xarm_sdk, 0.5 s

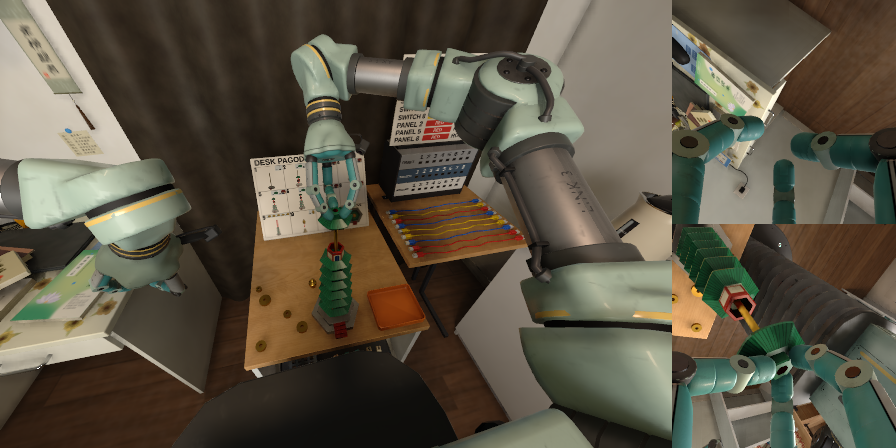R 420 -97 367, -57 2 -82, -82 3 57, 13, tips 0 -15 133, 12 6 149, -13 6 149. L 410 239 289, 32 46 -83, -46 -69 -56, 29, tips 0 14 133, 23 -13 147, -23 -13 147. Base. Camera 108 -20 614, 73 -18 -66, -24 -97 0
right.set_servo_cartesian([420.3, -97.3, 367.2, 145.0, -0.3, -92.2])
right.set_gripper_position(76)
right.move_thumb(0.0, -15.4, 132.8)
right.move_index(12.5, 5.9, 148.7)
right.move_middle(-12.8, 5.6, 148.5)
left.set_servo_cartesian([410.0, 238.9, 289.4, -146.0, -0.5, -33.9])
left.set_gripper_position(171)
left.move_thumb(0.0, 14.1, 132.8)
left.move_index(22.8, -13.1, 146.7)
left.move_middle(-22.9, -13.2, 146.8)
base.move(0.0, 0.0, 0.0)

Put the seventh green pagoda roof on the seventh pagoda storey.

right.set_servo_cartesian([419.3, -97.8, 349.4, 143.4, -0.5, -91.6])
right.set_gripper_position(0)
right.move_thumb(0.0, -15.1, 132.3)
right.move_index(4.8, 2.9, 145.1)
right.move_middle(-3.6, 1.7, 144.4)
left.set_servo_cartesian([410.0, 238.7, 289.4, -146.0, -0.5, -33.9])
left.set_gripper_position(168)
left.move_thumb(0.0, 13.5, 132.5)
left.move_index(22.6, -12.6, 146.7)
left.move_middle(-22.3, -12.6, 146.8)
base.move(0.1, 0.0, 0.0)
